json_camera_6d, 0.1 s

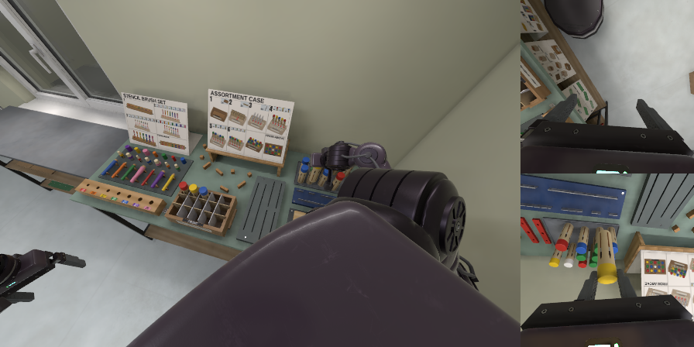R 237 -42 720, 4 2 100, -100 -5 5, 35. L -558 288 488, 0 58 81, -76 53 -38, 110. Base. Head -41 54. Camera 1633, 0 -58 -81
{"right": {"position": [0.237, -0.042, 0.720], "rotation": [-0.052, 0.998, -0.018, -0.998, -0.051, 0.046], "gripper": 0.035}, "left": {"position": [-0.558, 0.288, 0.488], "rotation": [0.653, 0.616, -0.442, -0.758, 0.531, -0.379], "gripper": 0.110}, "base": [0.000, 0.000, 0.000], "head": [-0.711, 0.948]}

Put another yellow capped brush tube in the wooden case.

{"right": {"position": [0.180, -0.036, 0.716], "rotation": [0.008, 1.000, -0.020, -1.000, 0.008, -0.006], "gripper": 0.031}, "left": {"position": [-0.558, 0.288, 0.488], "rotation": [0.653, 0.616, -0.441, -0.758, 0.532, -0.378], "gripper": 0.110}, "base": [0.000, 0.000, 0.000], "head": [-0.710, 0.948]}
